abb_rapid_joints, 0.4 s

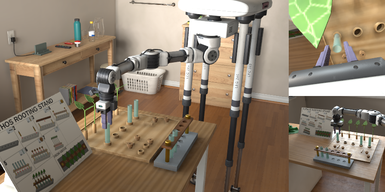R joints 36 90 -89 42 89 -91 -94, 916 -181 112, 1 0 -100, -99 -17 0, 38. Torso joints 649. Base. Camera 2021 689 775, -80 -49 -35, -53 85 2
MoveAbsJ [35.8,90.2,-89.0,41.8,89.1,-90.5,-93.7], vmax, fine, tool0;
g_MoveTo 37.9;
Set_torso [648.7];
Set_base [0.0,0.0,0.0];

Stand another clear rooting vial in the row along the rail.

MoveAbsJ [35.9,90.0,-89.0,41.9,89.0,-90.3,-93.6], vmax, fine, tool0;
g_MoveTo 17.9;
Set_base [0.1,0.1,0.0];
